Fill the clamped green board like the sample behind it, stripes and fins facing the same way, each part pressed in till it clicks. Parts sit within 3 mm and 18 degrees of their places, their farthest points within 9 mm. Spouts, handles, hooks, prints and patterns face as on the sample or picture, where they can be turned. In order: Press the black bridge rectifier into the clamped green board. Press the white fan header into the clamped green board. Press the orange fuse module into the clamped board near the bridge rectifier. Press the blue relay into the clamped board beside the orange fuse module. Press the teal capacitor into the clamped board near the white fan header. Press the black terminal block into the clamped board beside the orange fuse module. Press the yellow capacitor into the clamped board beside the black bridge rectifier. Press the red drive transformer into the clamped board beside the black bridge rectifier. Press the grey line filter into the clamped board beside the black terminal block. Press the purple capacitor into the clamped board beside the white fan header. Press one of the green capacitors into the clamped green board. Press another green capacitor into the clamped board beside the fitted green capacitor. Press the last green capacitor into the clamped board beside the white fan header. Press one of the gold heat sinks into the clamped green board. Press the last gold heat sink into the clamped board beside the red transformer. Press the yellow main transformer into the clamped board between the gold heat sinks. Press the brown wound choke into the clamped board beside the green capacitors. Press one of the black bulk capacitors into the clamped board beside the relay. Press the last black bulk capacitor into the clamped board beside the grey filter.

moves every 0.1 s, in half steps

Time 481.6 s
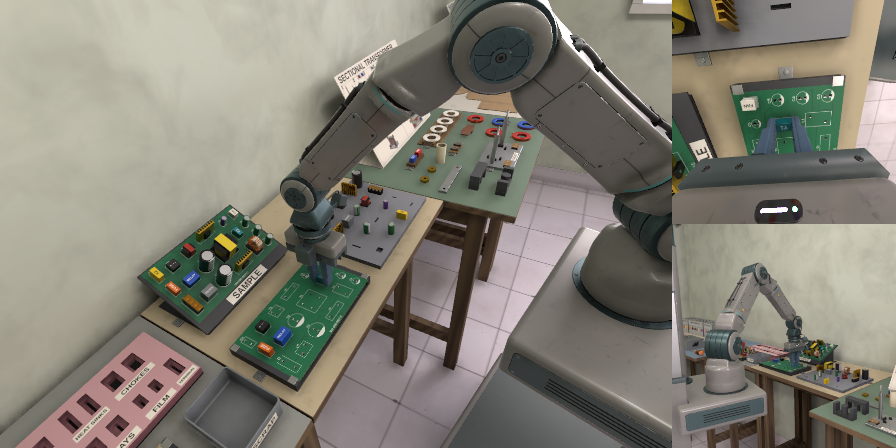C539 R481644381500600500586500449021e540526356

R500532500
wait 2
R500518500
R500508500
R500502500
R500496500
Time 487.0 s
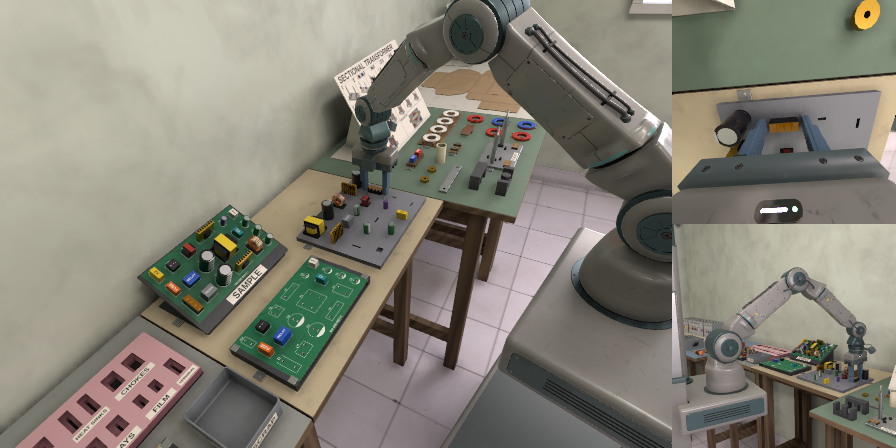C539 R515646462500600500586500449039e554533405

R500500500500500500461
hold
R500498500
R502490499
R500476497
R498454491500494500500
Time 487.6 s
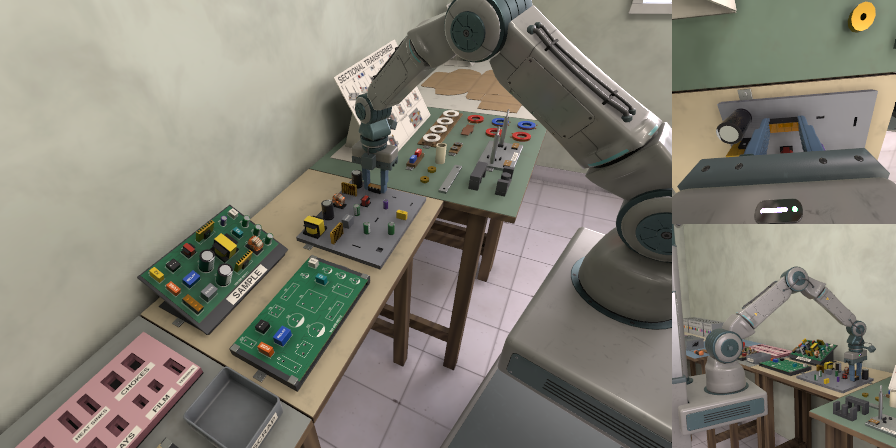C539 R515643462500600500586500449038e555531404

R492440481500486500500
R482450455500468500500
R473474429499452498500
R466492410499436498500
R460498396500426500500
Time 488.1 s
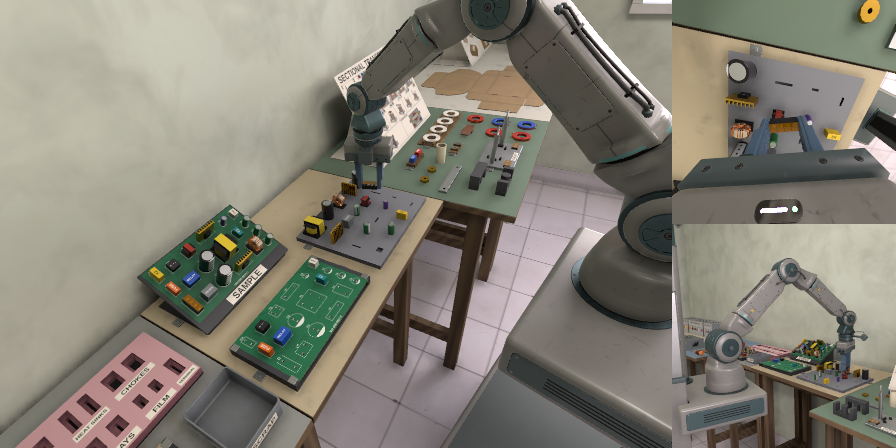C539 R510634448500600500598500481038e557523396

R458498390500422500500
R458498387500422500500
R456500389499420498500
R458500387499420498500
R456500389500422500500
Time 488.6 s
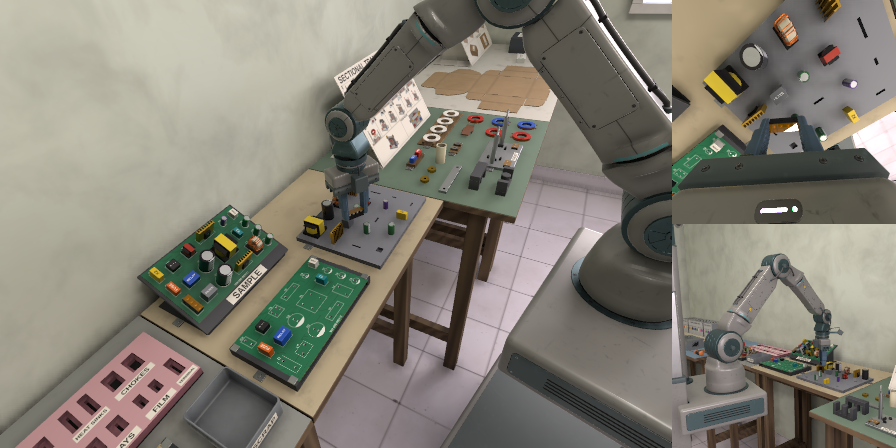C539 R500633422500600500589500545038e557517386

R456500389498422501500
R458500390498422501500
R458500390500422500500
R458500387500422500500
R458500387500422500500
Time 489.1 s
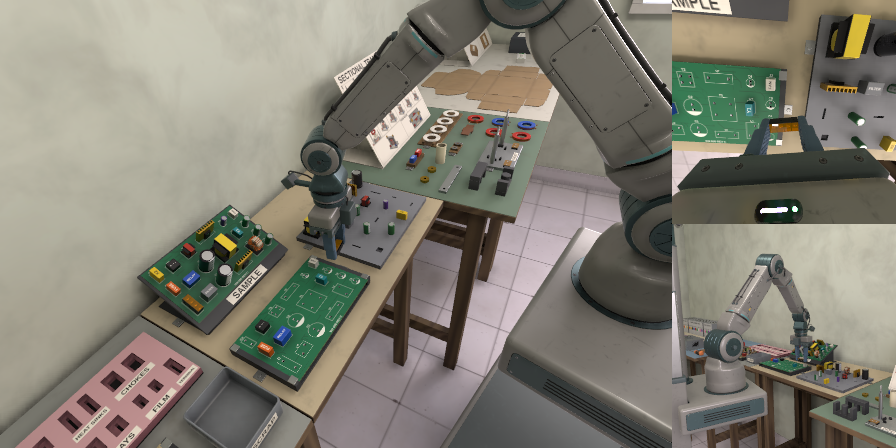C539 R488634389500600500530500595038e554517378

R456500389500422500500
R456500389500420500500
R456500389499420498500
R458500390499422498500
R458500390498422501500
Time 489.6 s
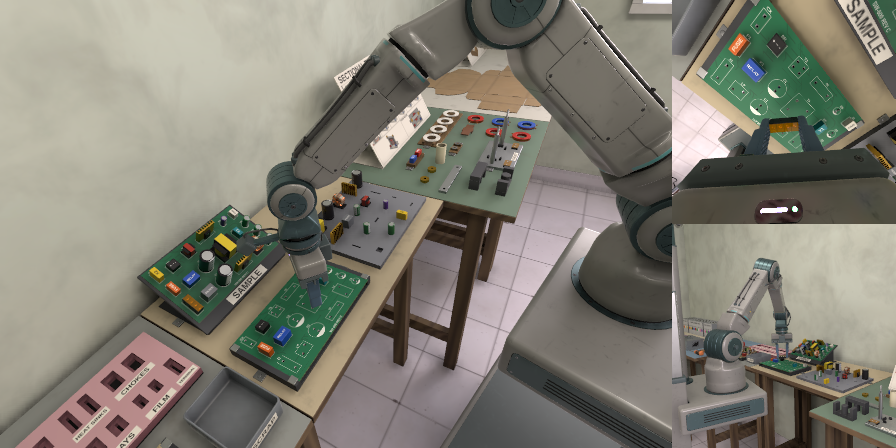C539 R477634360501600500459500591038e546522371

R459500392498424501500
R462502402500432500500
R469508417500442500500
R480518444498460501500
R488524469498478501500
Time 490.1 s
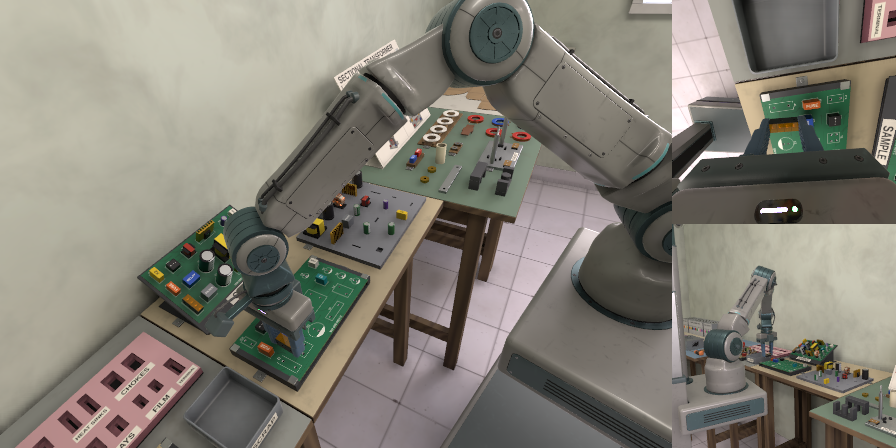C539 R469635336500600499416501554038e538530365

R494522489
R499516496500498500500
R503508500
R501504502
R500502503500500500500
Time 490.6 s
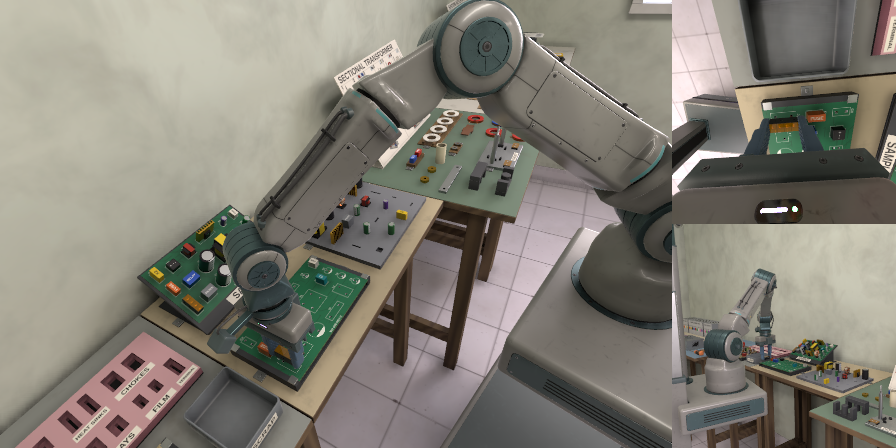C539 R468639335500600499414500551038e536532364

R500500500
hold
hold
hold
R500504500
R502508499
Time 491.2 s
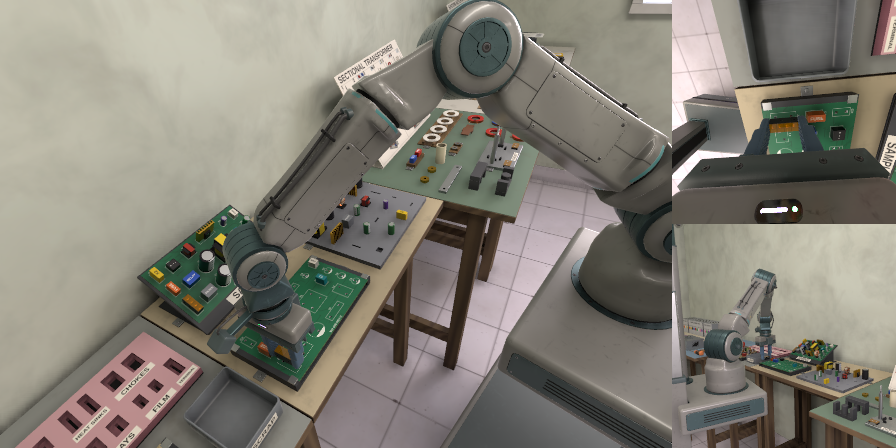C539 R468640335500600499414500551038e536532364

R502512499
R500512500
R500514500
R500516500
R502518499
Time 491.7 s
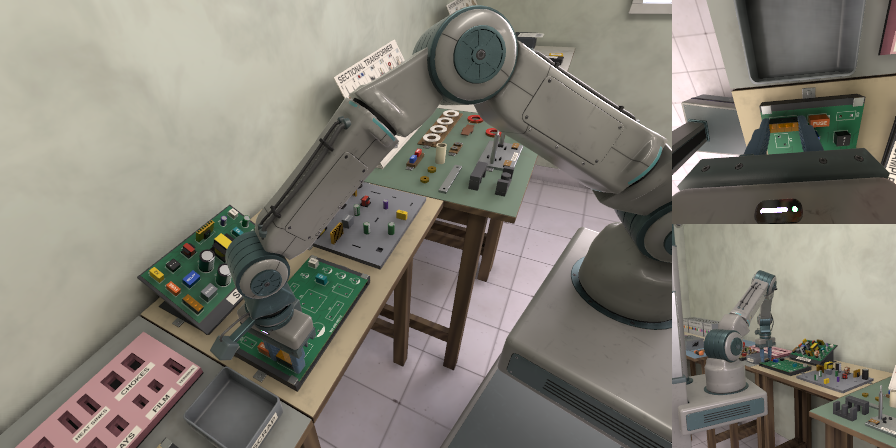C539 R468643334500600499414501551038e534534364

R500518500
R500524500
R500530500
R500532500
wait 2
R498520501
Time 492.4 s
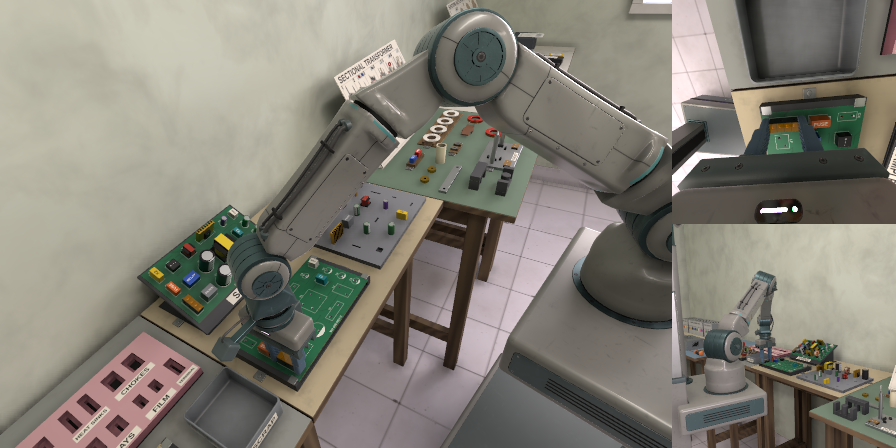C539 R468643334500600499414500551038e534534363

R498508501
R498502501
R498498501
R500496500
hold
hold
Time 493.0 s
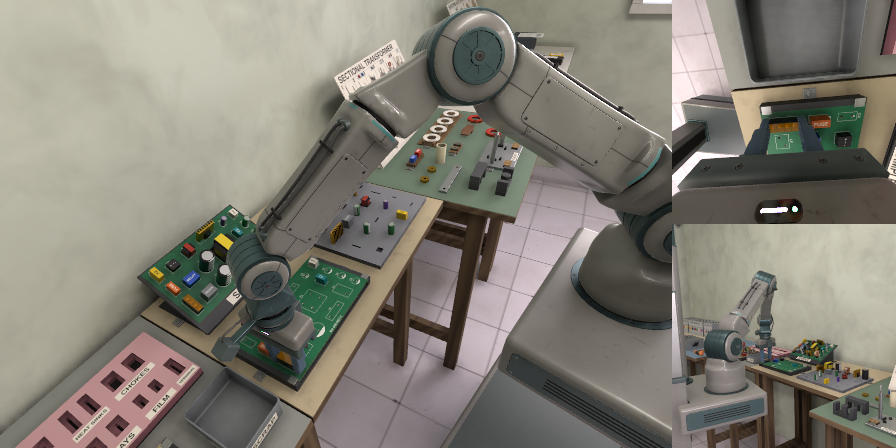C539 R468643334500600499414501551038e534534364

R500496500500500500510
R500496500500500500506
hold
hold
R501494502
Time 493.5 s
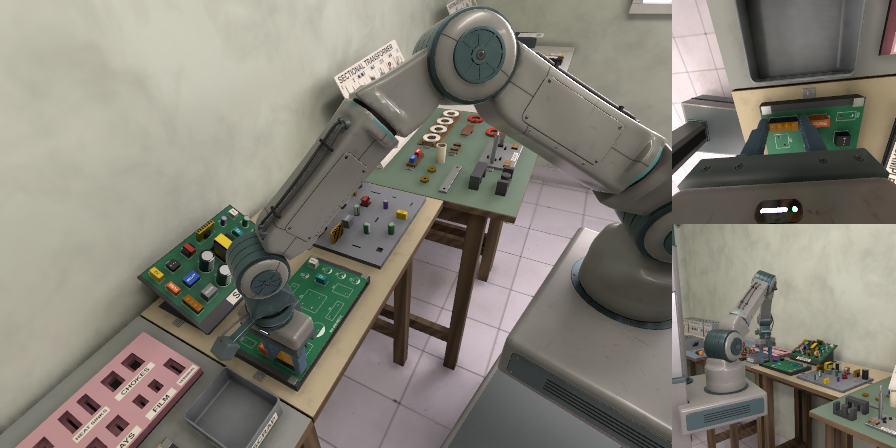C539 R468643334500600499414501551044e534534364

R501484502
R503466503
R505450506500502500500
R515452521500510500500
R528472544500520500500
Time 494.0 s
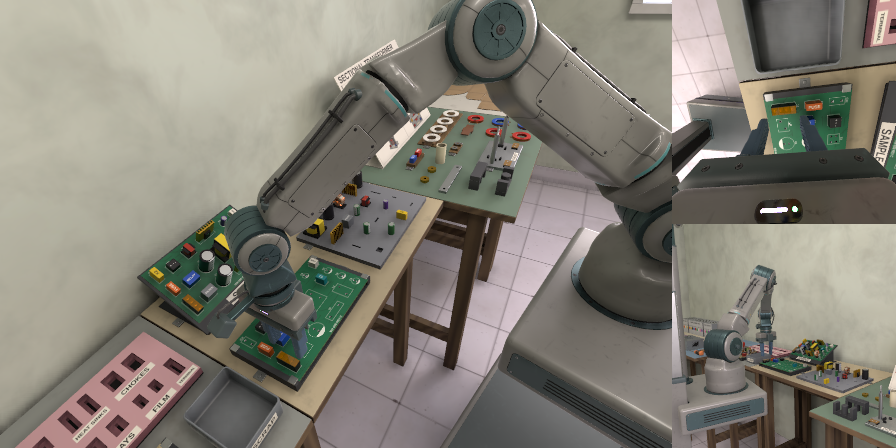C539 R470633338500600499417500555044e539528365

R542490569500532500477
R557498590500542500500
R564498602500548500500
R569500608500550500500
R569500608500550500500
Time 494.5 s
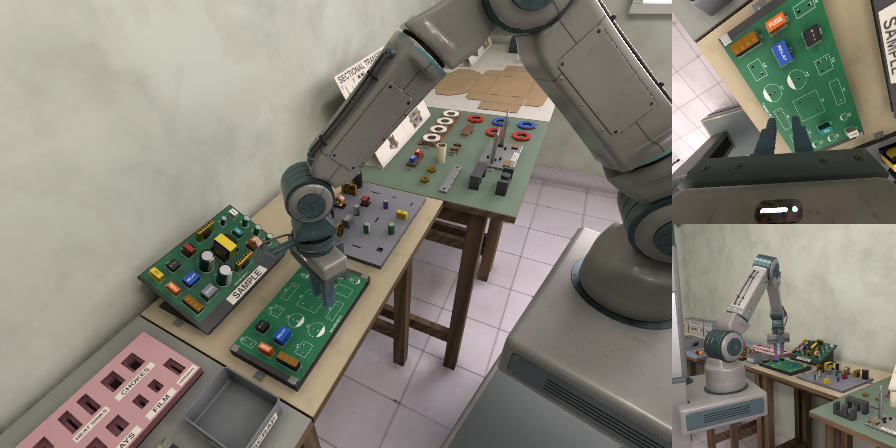C539 R486633363499600499445500583021e551518373

R569500608502550499500
R569500608500550497500
R568500607499548498500
R569500608500548500500
R569500608500550500500
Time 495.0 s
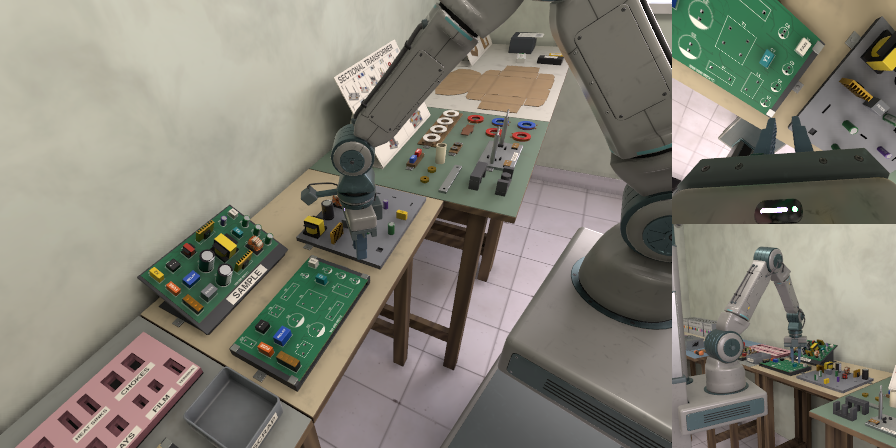C539 R504633391500600499487501599021e563511381

R570500606500550500500
R571500607500550500500
R569498608502550499500
R568500607502550499500
R563502598500546500500e529502536
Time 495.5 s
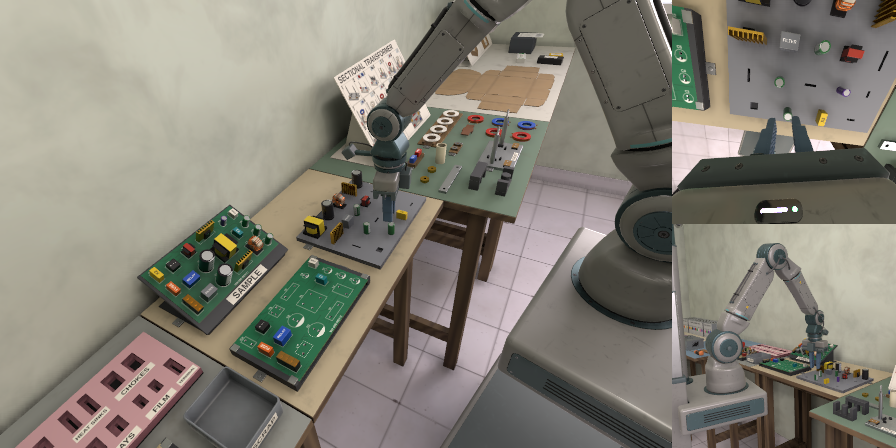C539 R521633419500600500533500595021e572509388

R556504586500540500500
R543508566500530500500
R525518541502518499500
R512522521502510499500
R503518507
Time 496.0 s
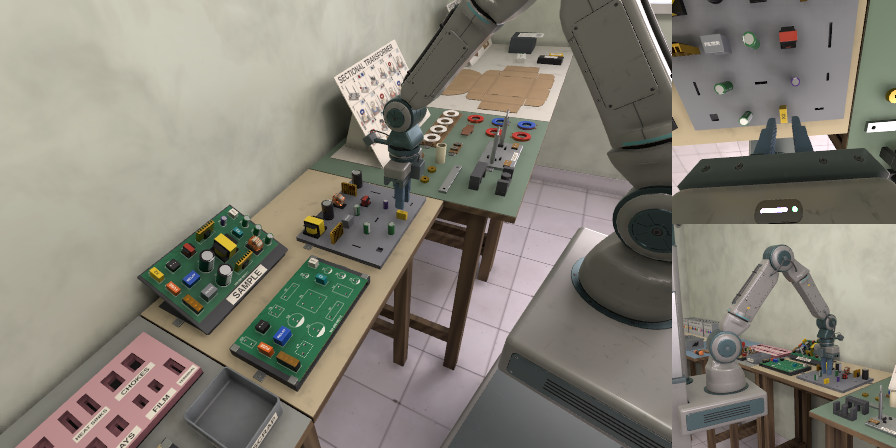C539 R529636432500600500551500586021e575511395

R500512500500500500500
hold
R500502500
hold
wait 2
R500508500
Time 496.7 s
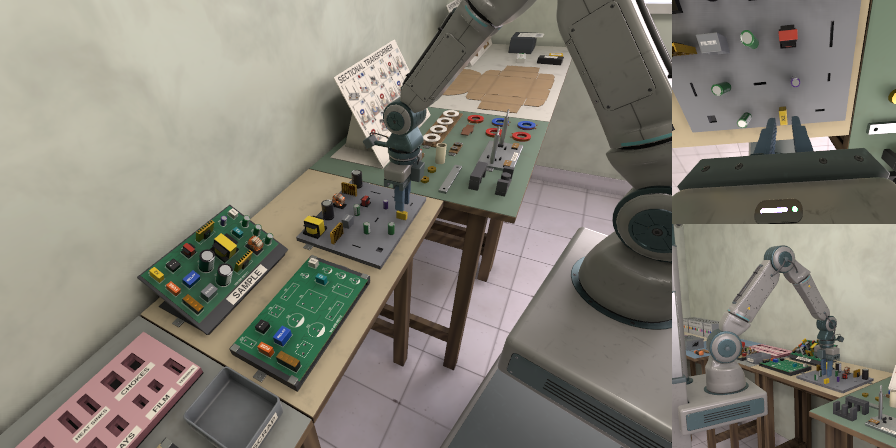C539 R529638432500600500551500586021e574512396

R500518500
R500532500
R499540498
R499532498
R502516499
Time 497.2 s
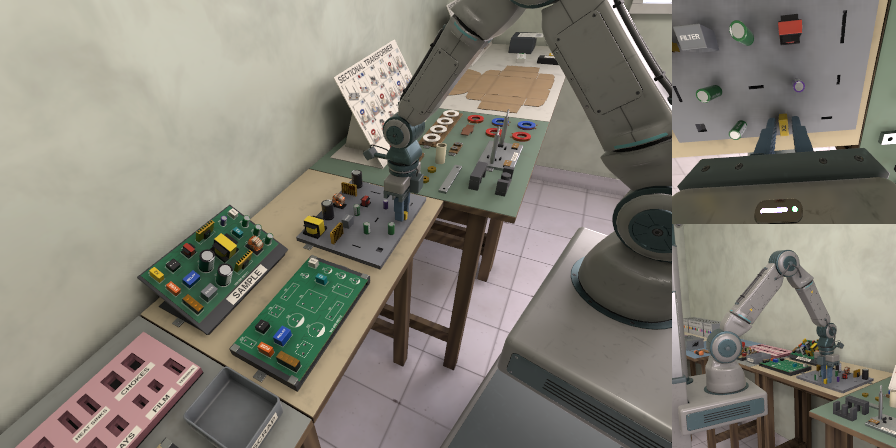C539 R529645432500600500551500586021e571516399

R500504500
R500502500500500500478
hold
hold
hold
hold
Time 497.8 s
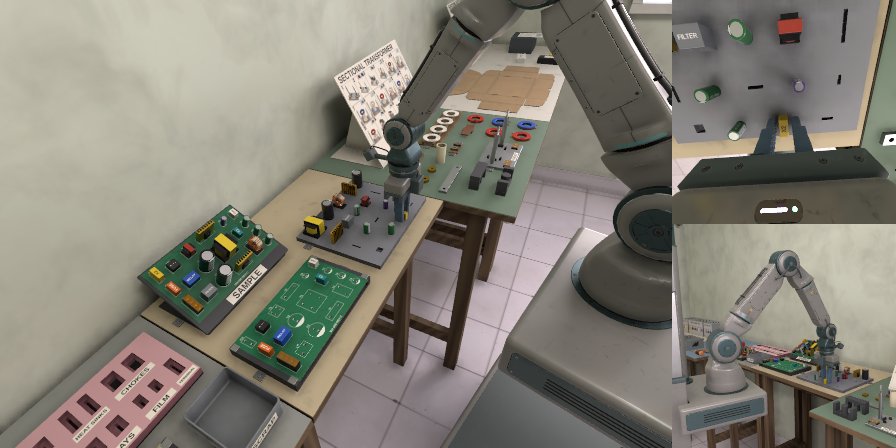C539 R529646432500600500551500586021e570516399

hold
hold
hold
R500498500
R500488500
R499474498
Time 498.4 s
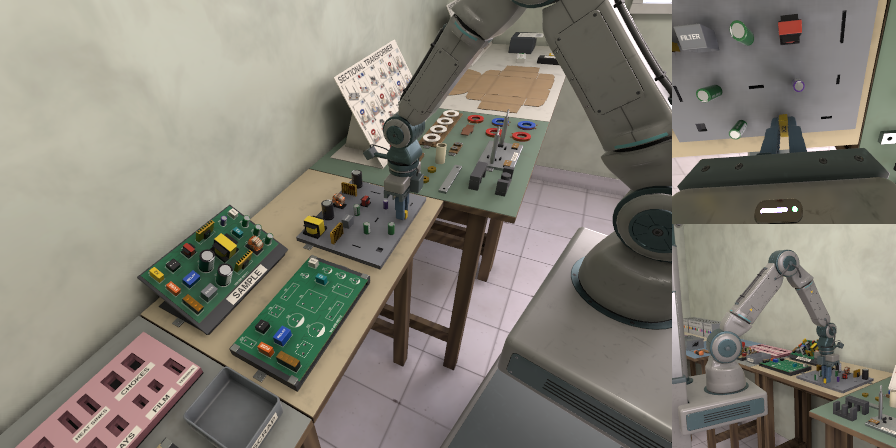C539 R529644432500600500551500586010e571516399

R494452492
R485438484
R465450464
R445474444
R427492425
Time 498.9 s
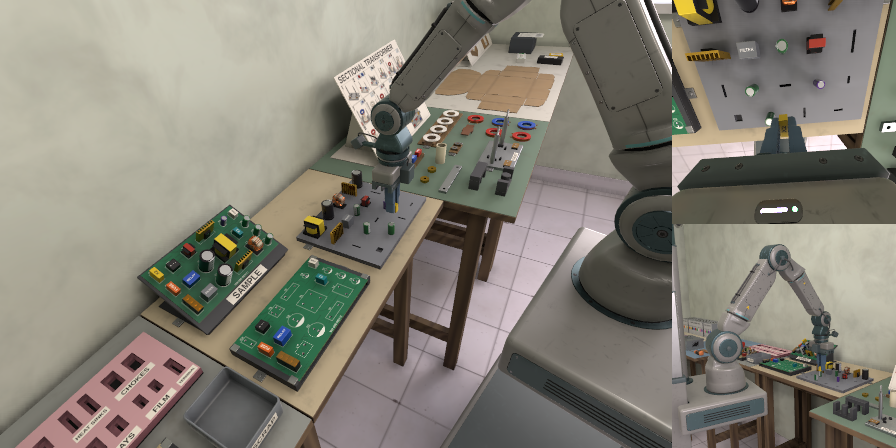C539 R520633423500600500551500586010e572510391

R417498413
R410500408
R409500406
R410500408
R412500407
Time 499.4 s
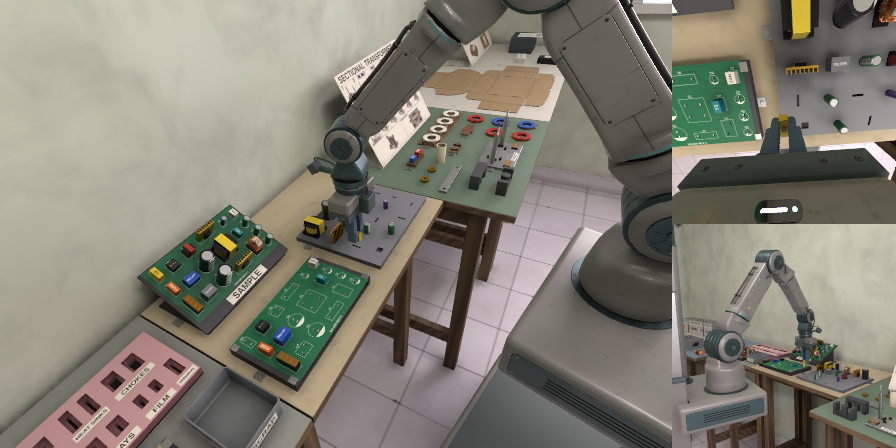C539 R497633398500600500551500586010e560513381

R410500408
R409500406
R410500408
R410500408
R410500408
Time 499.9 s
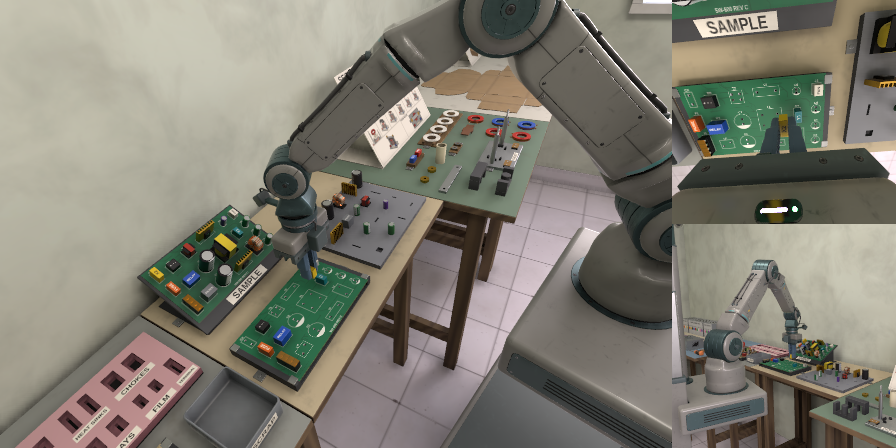C539 R476633376500600500551500586010e546522370

R410500408
R410500408
R414500410
R426500421
R440500438
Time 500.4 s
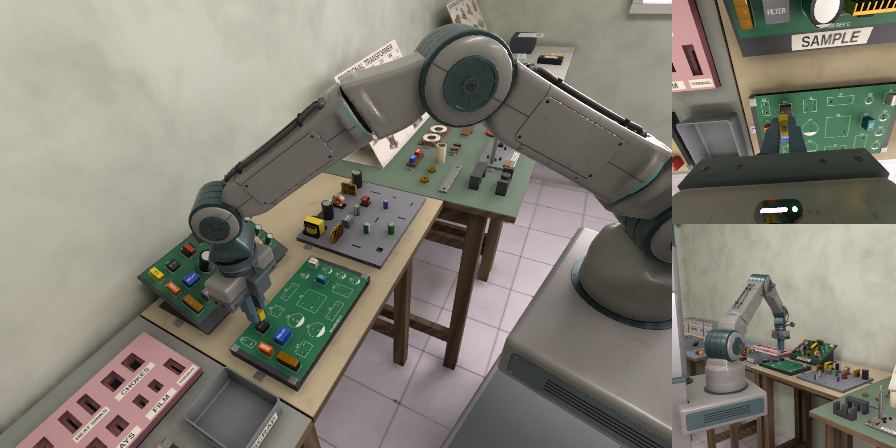C539 R454633352501600500551500586010e532536358

R460504460
R480510478
R491518492
R497524500
R500524500
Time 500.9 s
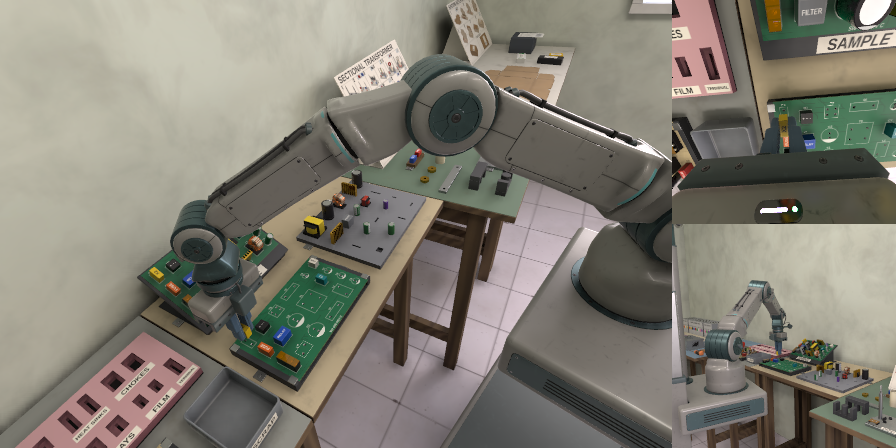C539 R448637347500600499551500586010e528543354

R501516502
hold
R501504502
hold
R500500500
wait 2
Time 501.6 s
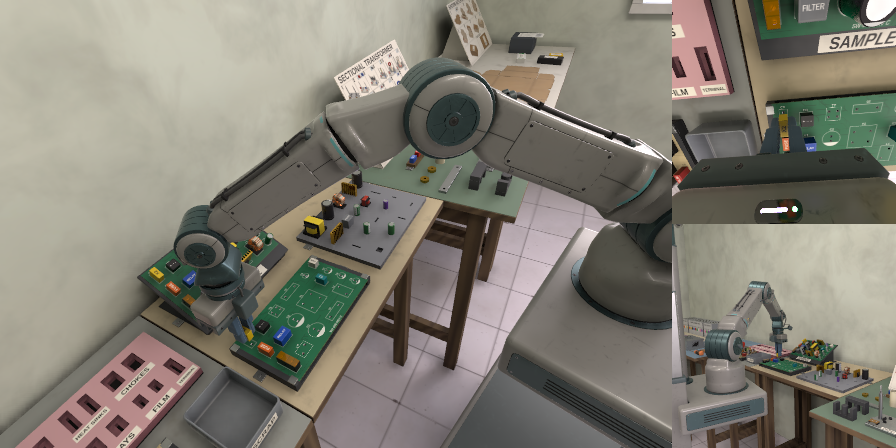C539 R448639347500600499551500586010e528544355

R502506499
R502510499
R502512499
R500512500
R500514500
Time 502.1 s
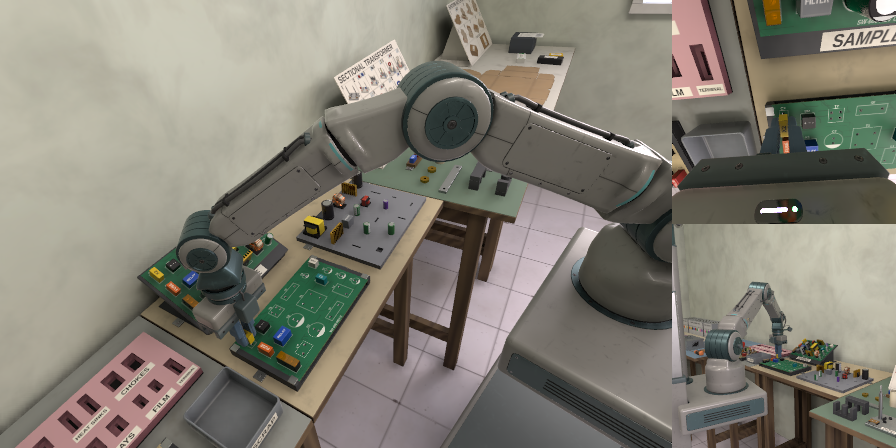C539 R448642346500600499551500586010e527545354

R500516500
R500518500
R500524500
R500528500
R500530500
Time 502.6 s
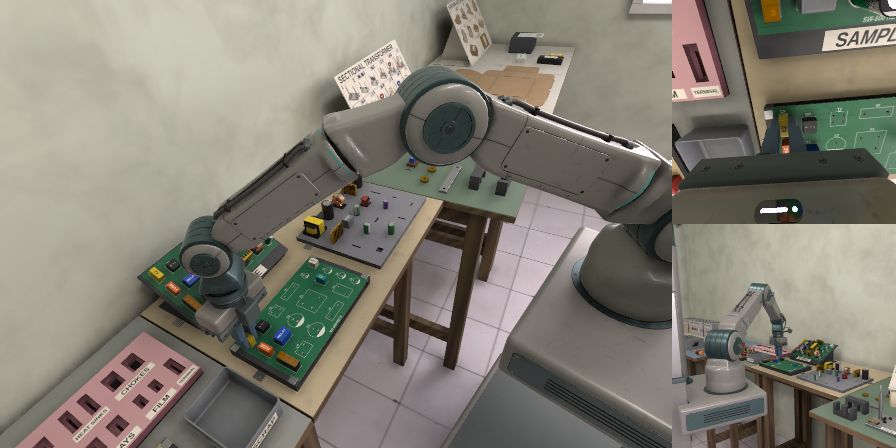C539 R448644347500600499551501586011e526546354

R500530500500500500500
hold
hold
R500518500
R500508500
R500502500
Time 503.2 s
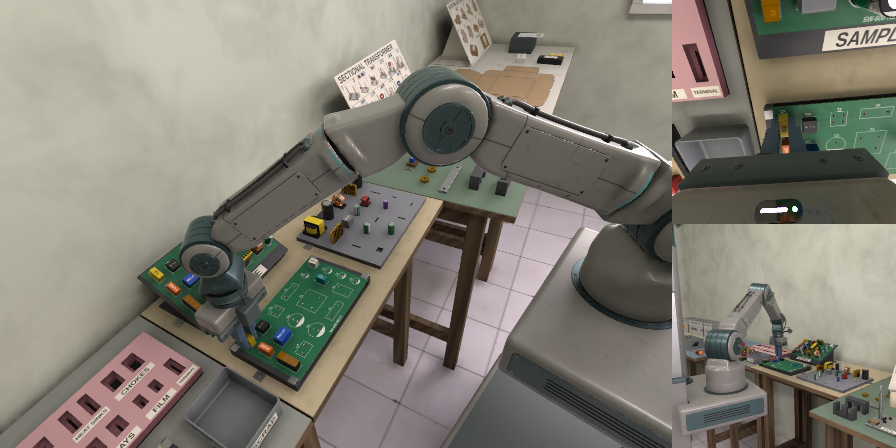C539 R448644347500600499551501586010e526546354

R500498500
R500496500
hold
hold
R500496500500500500510
R500496500500500500506
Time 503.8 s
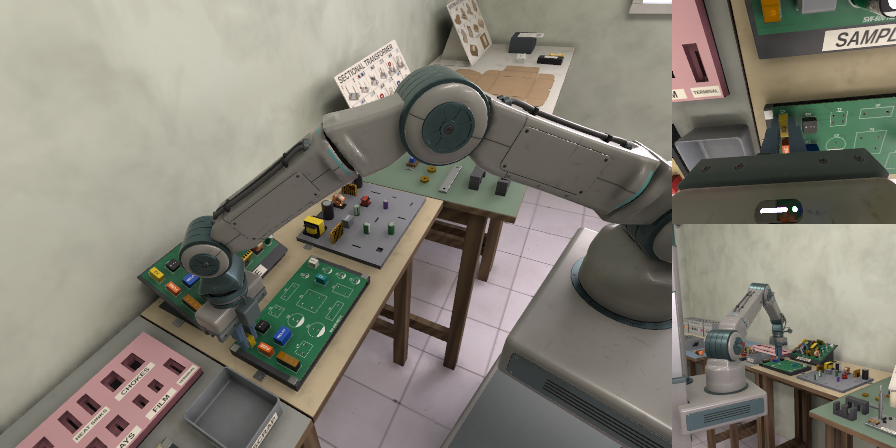C539 R448644347500600500551500586020e527546354

hold
hold
R501494502
R501484502
R500466500
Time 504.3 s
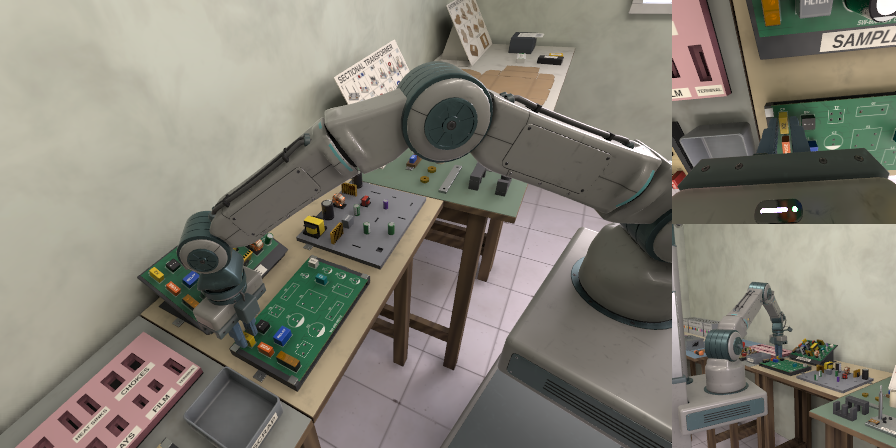C539 R448641347500600500551500586016e527545354

R502448499
R504448502
R506468511
R515490529
R530498553
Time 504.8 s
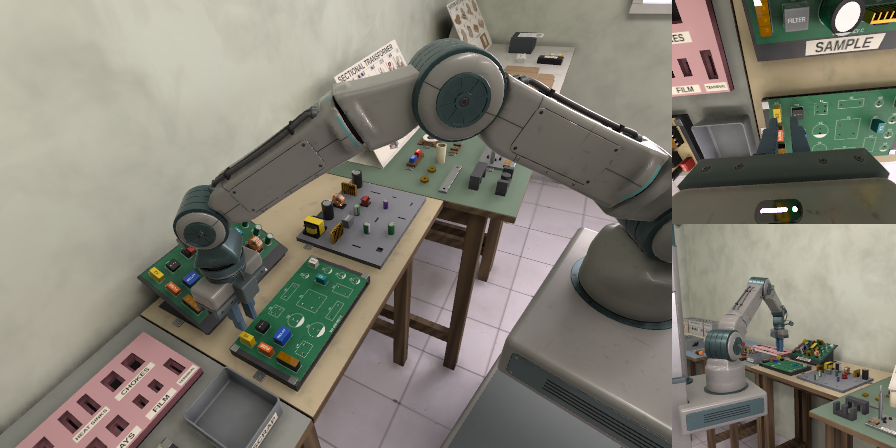C539 R450633350500600500551500586016e530539356

R547498578500500500515
R558498597
R564500608
R565500612
R566500614
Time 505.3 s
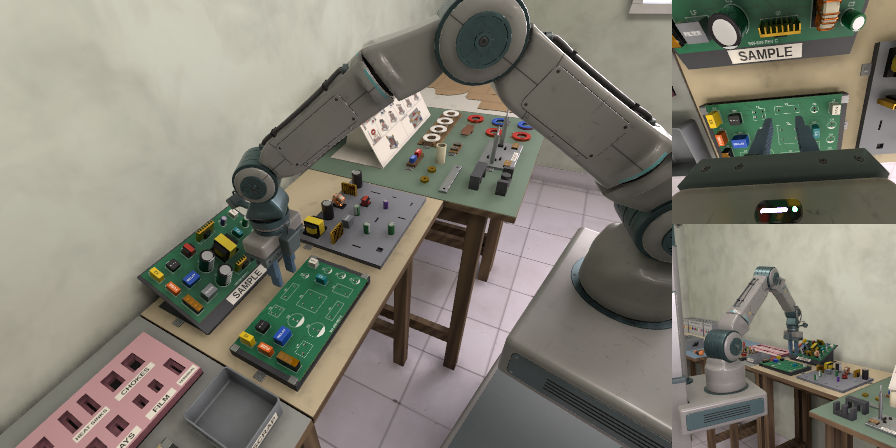C539 R466633377500600499551501586031e539528369

R568500612
R566500611
R566500611
R568500612e541486560
R566500614
